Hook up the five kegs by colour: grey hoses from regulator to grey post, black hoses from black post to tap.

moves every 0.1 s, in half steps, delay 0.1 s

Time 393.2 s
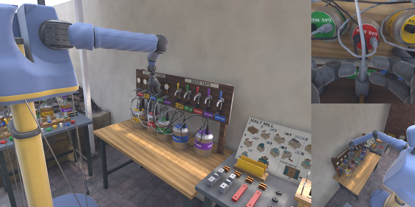C518 R501622680513599511430502571025t500476658i515523660m485522660e504504569

Ri500499500
hold
hold
R478484482t500495500i500505500m500505500
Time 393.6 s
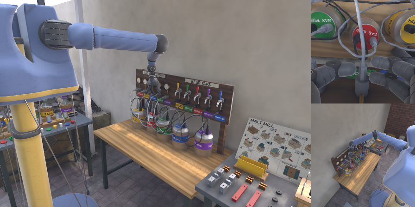C518 R501622680513599511430502571023t500477658i515522660m485522660e504504569

R454470459t500487501i500513501m500514501
R438460441t500487502
R427458432i500509501e516460464
R423462425m500504501e515442468
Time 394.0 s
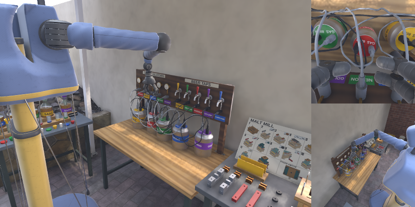C518 R491616670514598511430502571046t500465660i515533661m485533661e507502562

R419470424t500499500
R419476424e508448472
R421476426e504440480
R433478437e504468484
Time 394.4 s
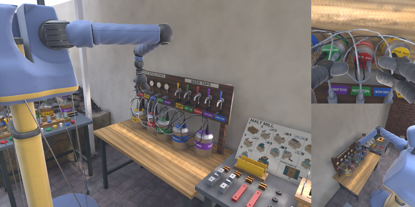C518 R474609653514598512430502571050t500463660i515535661m485535662e510490555

R448484453e503476489
R470492471e500476494
R489498491e499492498
hold
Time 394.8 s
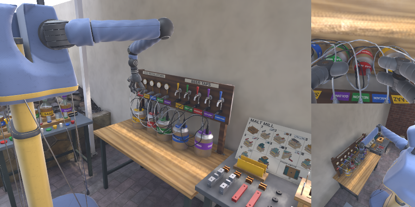C518 R465607644514598511430502571050t500463660i515535661m485536662e510482553

hold
hold
hold
hold
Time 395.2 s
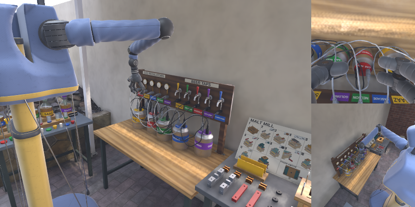C518 R465607644514599511430502571050t500463660i515535661m485536662e510482553

hold
hold
hold
hold
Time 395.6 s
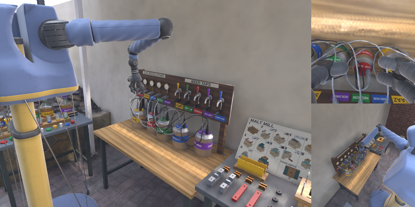C518 R465607644514599511430502571050t500463660i515535661m485536662e510482553

hold
hold
hold
hold
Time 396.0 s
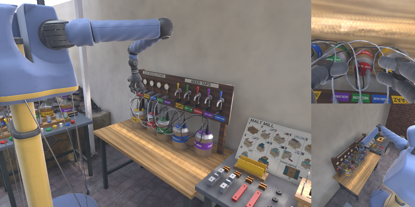C518 R465607644513599511430502571050t500463660i515535661m485536662e510482553

done
